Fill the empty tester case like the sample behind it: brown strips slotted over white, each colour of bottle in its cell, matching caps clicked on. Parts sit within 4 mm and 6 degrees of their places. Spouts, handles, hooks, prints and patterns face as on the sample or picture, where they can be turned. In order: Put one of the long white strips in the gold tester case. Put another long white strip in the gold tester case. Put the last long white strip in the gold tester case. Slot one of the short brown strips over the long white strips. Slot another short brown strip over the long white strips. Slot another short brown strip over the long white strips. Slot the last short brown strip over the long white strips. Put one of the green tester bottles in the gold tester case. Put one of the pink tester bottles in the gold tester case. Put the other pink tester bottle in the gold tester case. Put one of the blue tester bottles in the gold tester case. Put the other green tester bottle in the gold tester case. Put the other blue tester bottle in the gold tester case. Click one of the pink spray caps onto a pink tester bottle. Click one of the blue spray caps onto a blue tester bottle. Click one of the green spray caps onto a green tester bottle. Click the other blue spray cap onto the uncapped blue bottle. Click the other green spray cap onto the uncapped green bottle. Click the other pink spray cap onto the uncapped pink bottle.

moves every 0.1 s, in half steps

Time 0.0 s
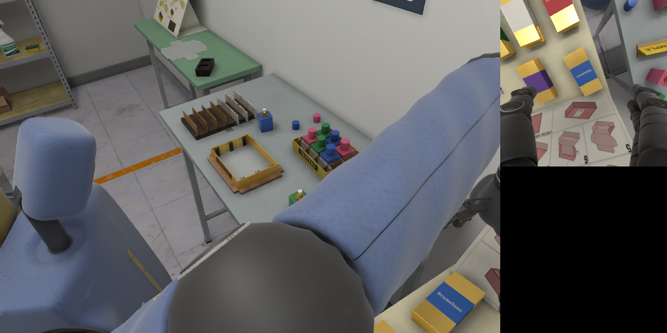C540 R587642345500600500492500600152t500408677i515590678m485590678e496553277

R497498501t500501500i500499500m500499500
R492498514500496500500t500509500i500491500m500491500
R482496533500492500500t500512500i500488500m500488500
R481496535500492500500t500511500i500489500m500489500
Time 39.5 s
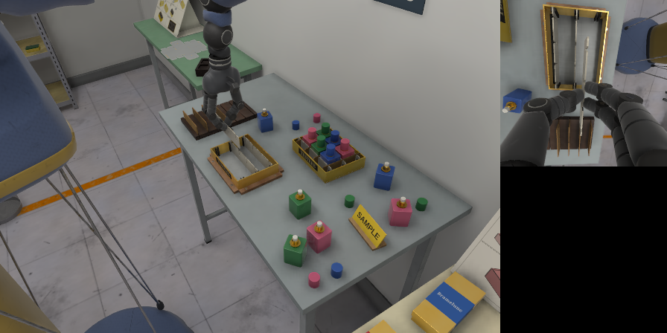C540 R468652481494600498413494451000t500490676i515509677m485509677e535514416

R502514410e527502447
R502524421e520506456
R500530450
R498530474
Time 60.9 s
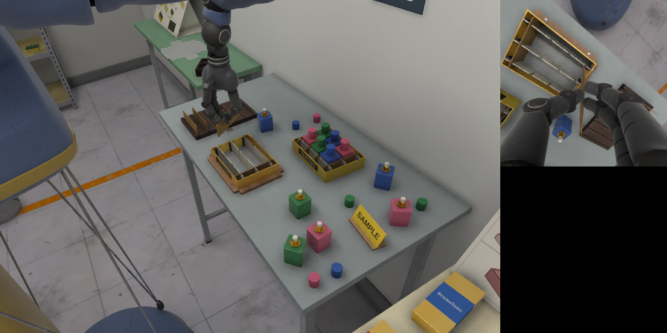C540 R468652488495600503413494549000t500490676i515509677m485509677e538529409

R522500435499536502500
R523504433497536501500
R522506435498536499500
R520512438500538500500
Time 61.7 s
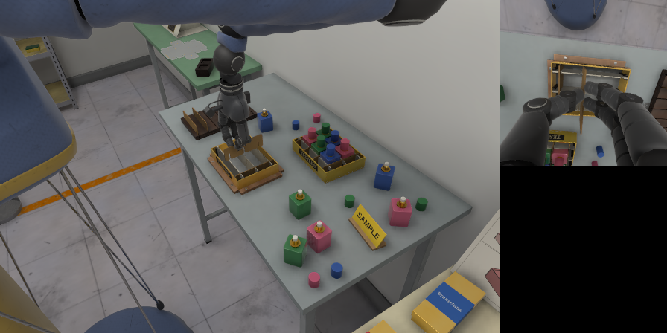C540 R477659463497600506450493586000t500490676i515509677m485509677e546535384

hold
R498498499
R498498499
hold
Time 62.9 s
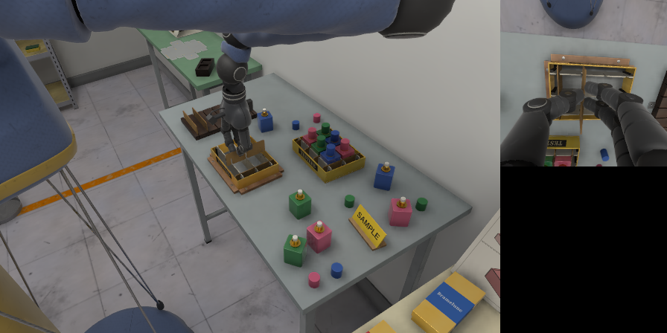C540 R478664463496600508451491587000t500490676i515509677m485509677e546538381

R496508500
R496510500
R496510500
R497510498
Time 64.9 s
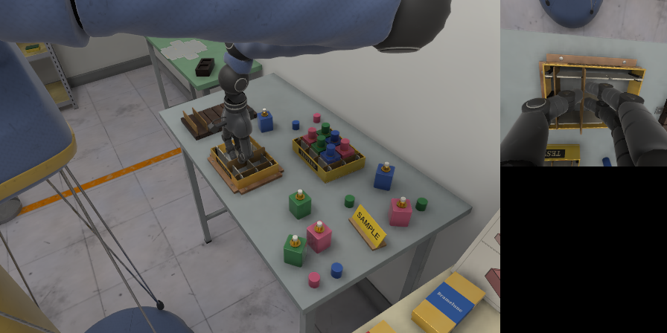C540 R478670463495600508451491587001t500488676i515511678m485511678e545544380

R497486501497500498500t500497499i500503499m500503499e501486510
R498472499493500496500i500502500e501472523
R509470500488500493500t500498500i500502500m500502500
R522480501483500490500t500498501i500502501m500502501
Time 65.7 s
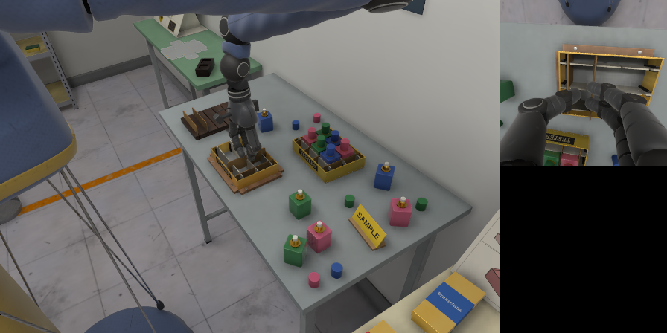C540 R485667463504600493451509587007t500484676i515514678m485514678e543534396

R498518499e496500511
R497520501e497508505
R498518499i500502501m500503501
R498514499
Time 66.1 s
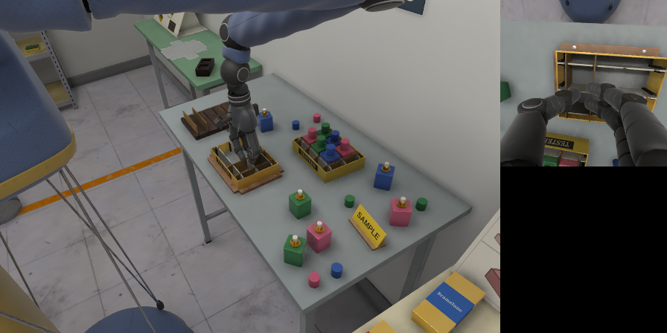C540 R485670463505600493451509587008t500483676i515514677m485513677e542534398

Rm500504502
Ri500503502m500504502
Rt500500501
Ri500504502m500505502
hold
R495492502500496500500i500505502m500505502
R494468506502490501500m500506503
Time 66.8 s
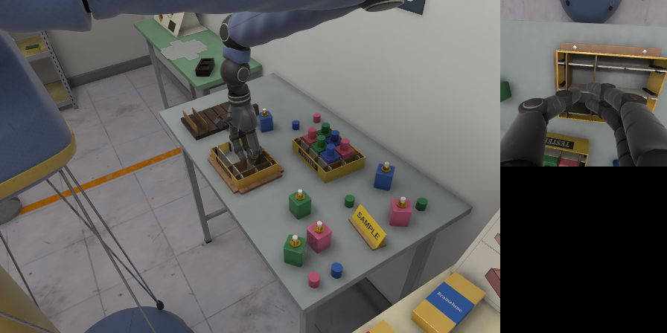C540 R484670463505600493450509586009t500483677i515515678m485516678e542534398

R489450517502480501500m500503502
R476450530502470501500i500499500m500499500
R467462543502466501500i500498499m500497498e487474541
R463476550501464503500e484480546
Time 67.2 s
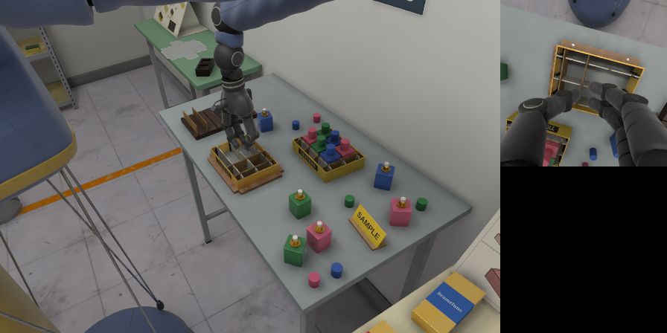C540 R480661469505600495434507574011t500483677i515517679m485517679e541528403

R461484554503464504500m500498499e482488545
R461490554503464502500
R461494554503466502500
R461496554503466504500
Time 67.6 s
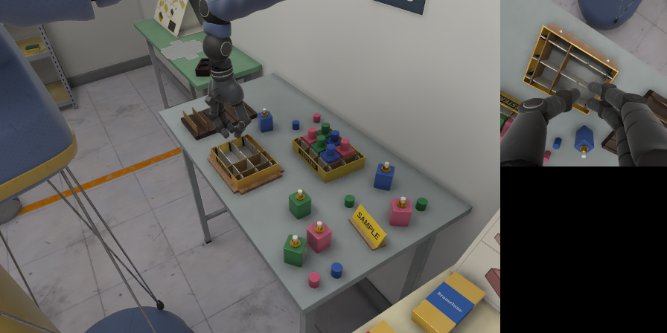C540 R472659482504600498416504554010t500483677i515516678m485516678e536526414

R461498554503464504500
R460498556503464504500e470498550
R460498556501466503500e470494550
R460498556501466503500e469500547
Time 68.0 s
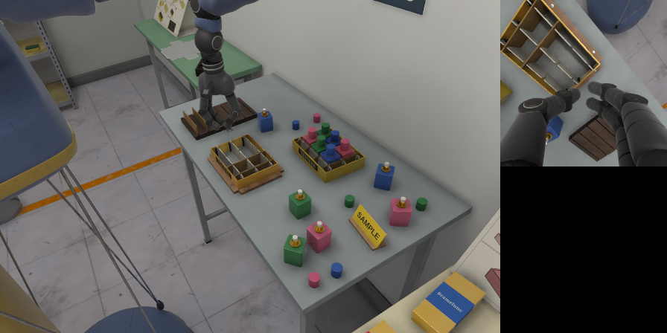C540 R464659494501600499404502529010t500483677i515516678m485516678e529525426

R461498554503464504500e472498542
R461498554503464504500
R461498554501464503500
R461496554501466503500
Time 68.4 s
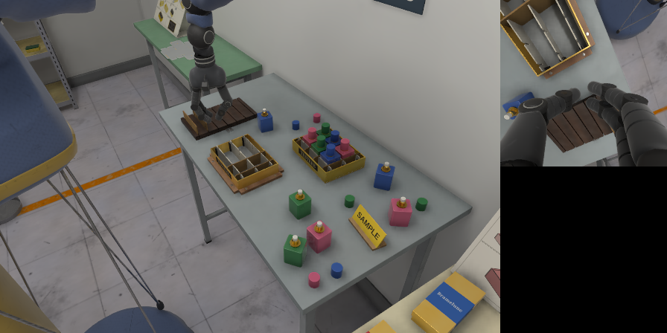C540 R456659506499600499400499501010t500483677i515516678m485516678e522524436

R461500554501466503500
R460504556500464504500
R461508554500464504500e455502548
R464514553501466503500e452500549
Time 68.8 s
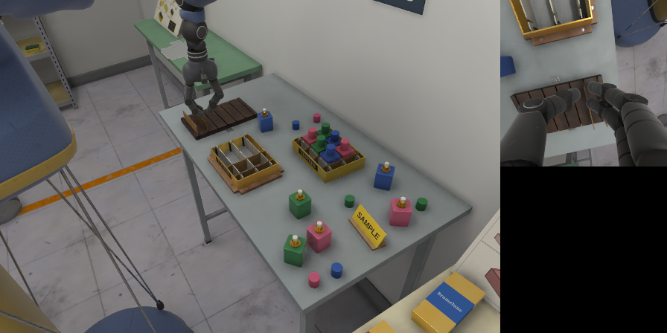C540 R448660519496600498404495474010t500483677i515516678m485516678e512524447

R469524544501466503500
R474536534501468503500
R484536521501478503500
R492536507500490500500
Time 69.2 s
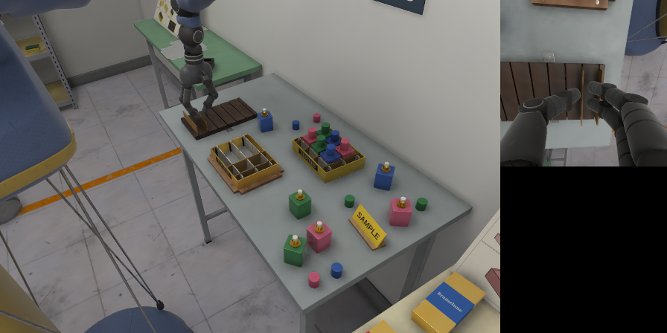C540 R443667527494600496412493453010t500483677i515516678m485516678e504527455

R496528500
R498522499
R499514497502500501500
hold
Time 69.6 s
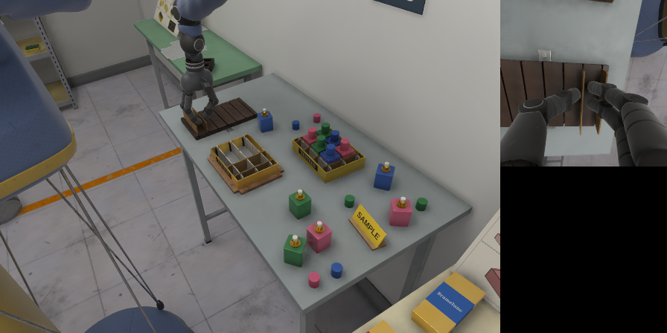C540 R443673527494600496413493451010t500483677i515516678m485516678e503531455

hold
R497498501t500502500i500499500m500499500
Rt500506500i500495500m500495500
R498498503
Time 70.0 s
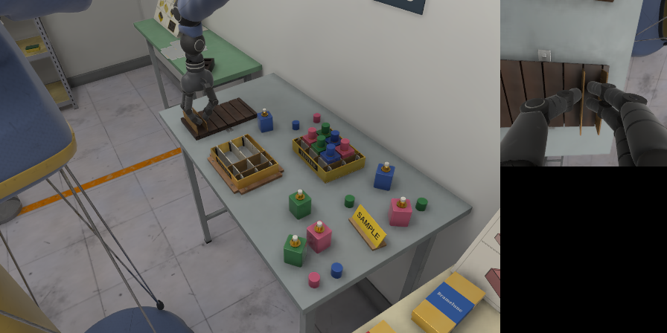C540 R443673527494600497413493451004t500486677i515514678m485513678e503531455

Rt500506500i500495500m500495500
Rt500504500i500495500m500495500
Rt500502499i500498500m500499500
Rt500508496i500495497m500494497
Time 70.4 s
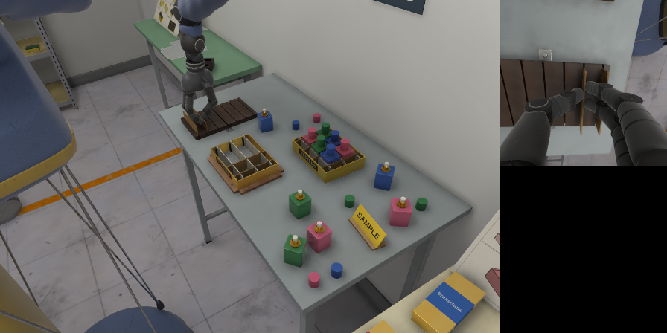C540 R443673527494600497413493451000t500489677i515511679m485511679e503531455

Rt500515492i500490495m500489495
Rt500520490i500486493m500485493
hold
R498500499
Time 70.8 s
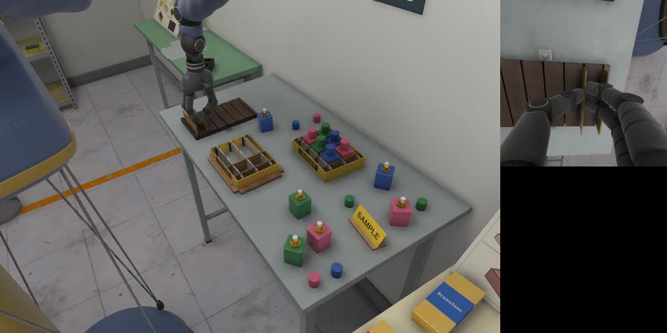C540 R443673527494600497413493451000t500491676i515510677m485510678e503531455

hold
hold
hold
R496476500501502498500
R497454498501508498500
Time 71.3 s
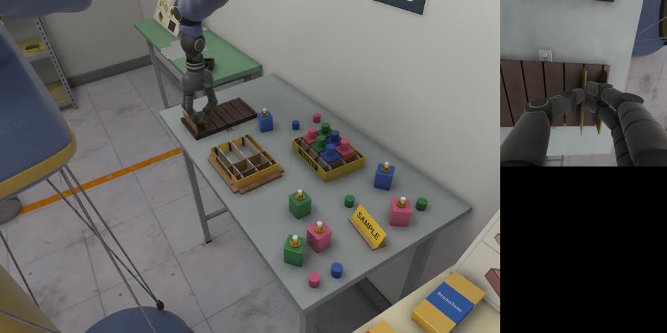C540 R443671527494600497413494452000t500491676i515510677m485510678e503530455

R501444494498522499500e515472490
R505442487498532499500
R510446478500536500500
R516454468500538500500
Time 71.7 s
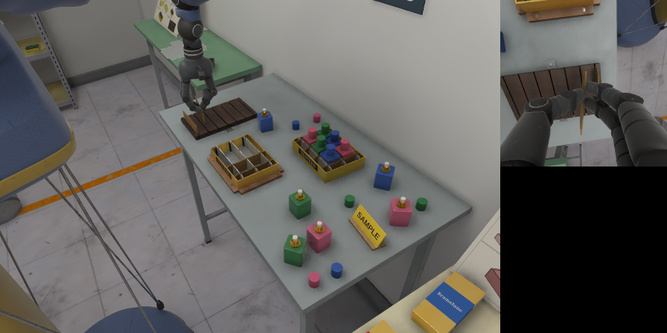C540 R444659524494600499404494472000t500491676i515510677m485510678e509524450

R520462461499536502500
R523472454499536502500
R524482452498538499500e543498451
R525488450498536499500e540498453
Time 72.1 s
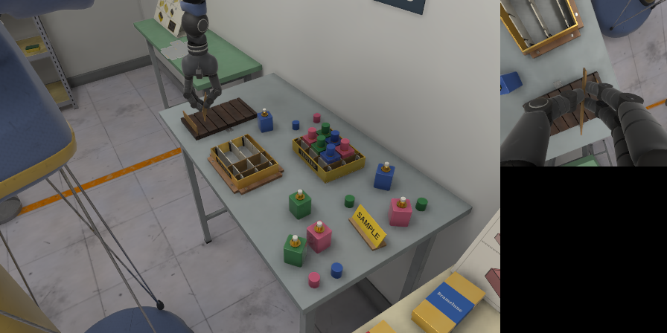C540 R450653514494600501400494500000t500491676i515510677m485510678e519523439

R526492448498536499500
R526494448500536500500
R525498447500536500500
R525498447497538501500
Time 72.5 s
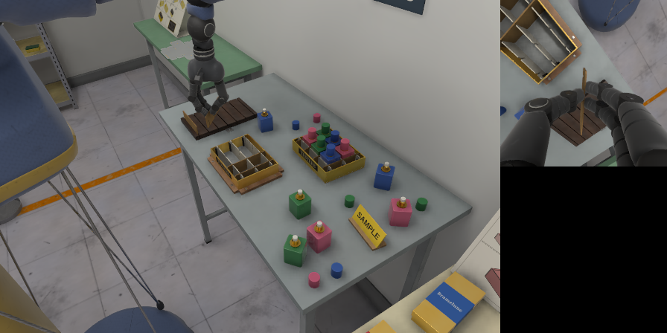C540 R456652502494600503404494528000t500491676i515510677m485510678e528525427

R526498448497538501500
R526500448500536500500
R526500448500536500500e529508443
R525500447498536499500e528504445
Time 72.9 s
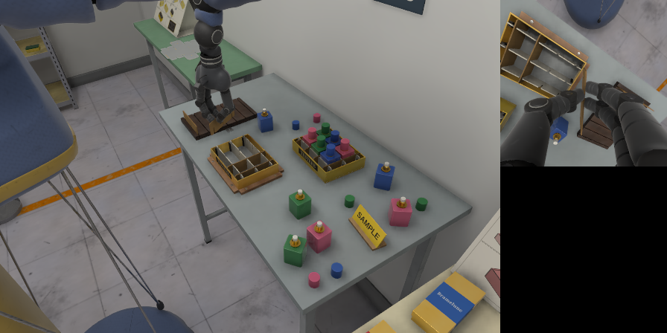C540 R462652491495600504417493555000t500491676i515510677m485510678e535527415

R524504449498536499500e526510446
R524508449500536500500e526514441
R527512451500536500500
R522520453500536500500
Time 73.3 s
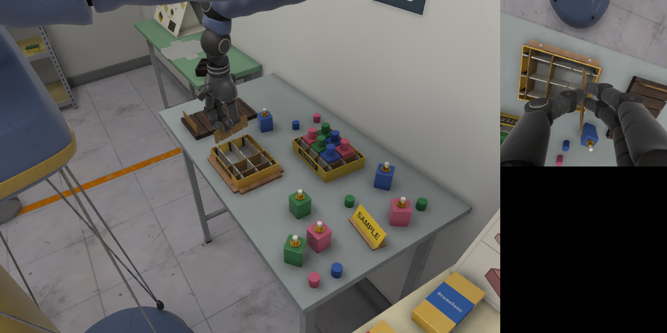C540 R469655479496600505435493576000t500491676i515510677m485510678e541530402

R514528467500532500500
R509530480498526499500
R503518490498516499500
R498504499
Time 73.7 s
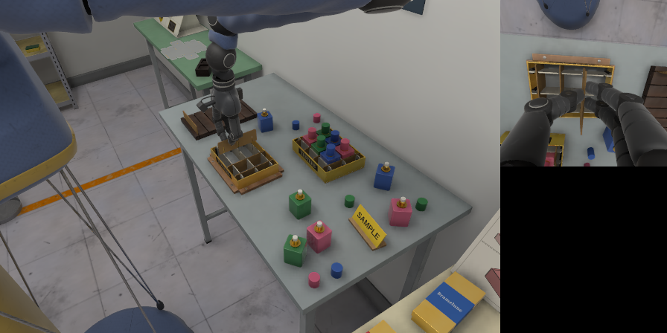C540 R471661474497600506451494587000t500491676i515510677m485510678e542535397

hold
hold
hold
R498502499
R497506501502498501500
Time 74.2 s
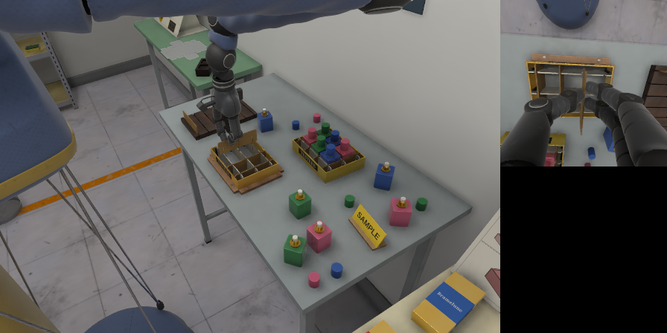C540 R472661474497600506451494587000t500491676i515510677m485510678e542535397

R497508501
R497508498
R497510498
R497510501
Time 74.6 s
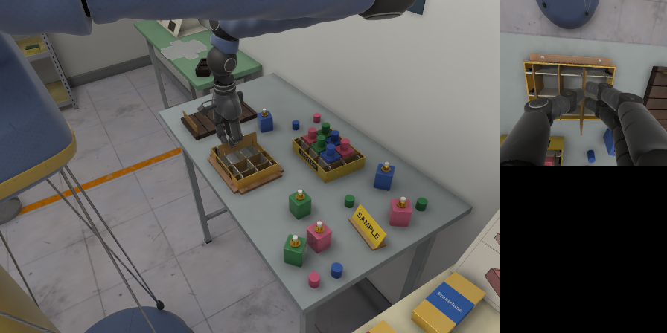C540 R472663474497600506451493587000t500491676i515510677m485510678e542537396

R497508501
R497508498e503502495
R497508498
R497508501
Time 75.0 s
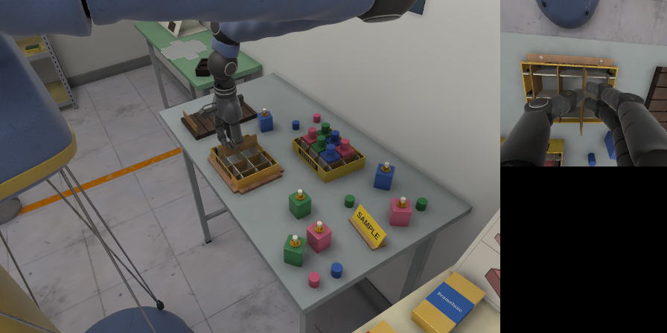C540 R472666474497600506451493587000t500491676i515510677m485510678e542538396

R497510501502500501500
R496514500
R498514499
R497512501
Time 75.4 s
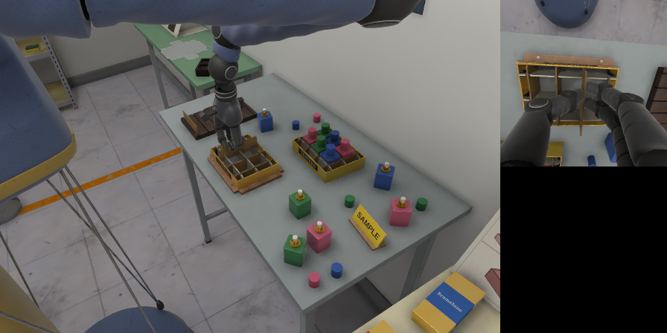C540 R472668474496600507451492587000t500491676i515510677m485510678e542540395

R497512501
R497514501
R498514499
R498510499
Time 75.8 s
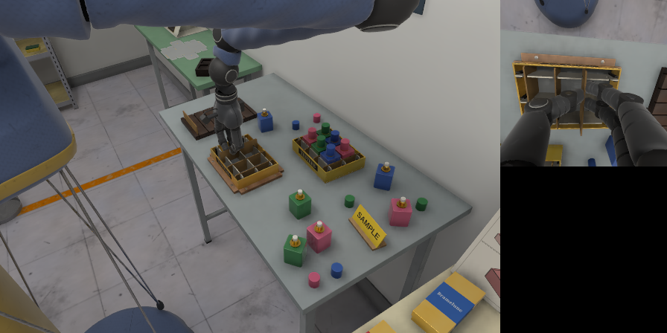C540 R472670474496600507451492587000t500491676i515510677m485510678e541541395

Rt500517491m500485493
hold
R496500500
Rt500515493i500488495m500486494
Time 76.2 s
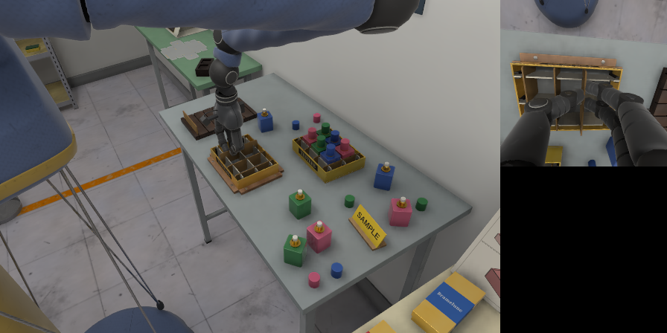C540 R471671474496600507451492587000t500491676i515510677m485510678e541542395

Rt500507497i500494498m500494498
R498498499t500499500i500501500m500501500
R498496499t500498500i500502500m500502500
R497494501t500497500i500503500m500503500
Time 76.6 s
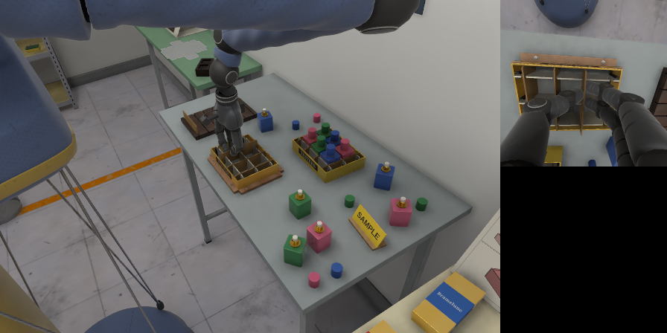C540 R472671474496600507451492587001t500489677i515512678m485512678e541542395

R497484501497500498500t500497500i500504500m500504500
R497470501493500496500t500497500
R509470500489500491500t500497500i500501500m500502500
R527480501485500490500t500497500e488470542
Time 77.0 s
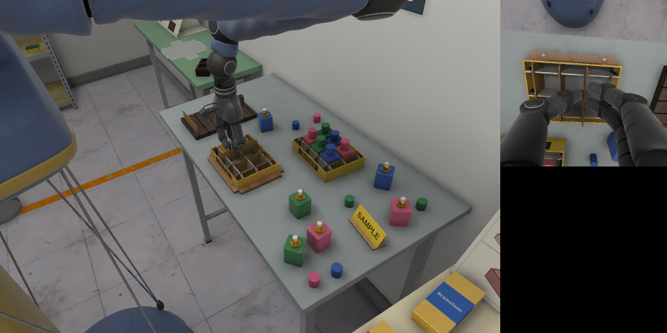C540 R474666474500600501451499587007t500485676i515515678m485515678e540538400

R529494502484500491500i500501500e487478541
R522508501486500492500i500501500
R513514501491502495500
R503514499
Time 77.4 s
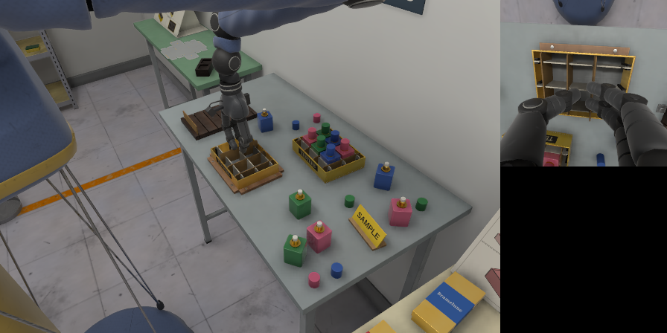C540 R479668474504600493452508587008t500483677i515514677m485514678e538535407

R498516499498500499500m500502501
R497518498i500501501
R496516500
R496512500m500504501
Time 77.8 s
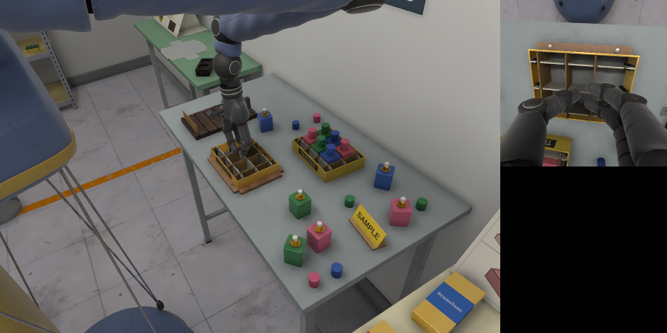C540 R479670474504600492451509587006t500484676i515513677m485513677e537538407

Ri500503502m500505502
R497508498
Ri500504502m500506502
Rt500499501i500504502
Ri500505502m500506502
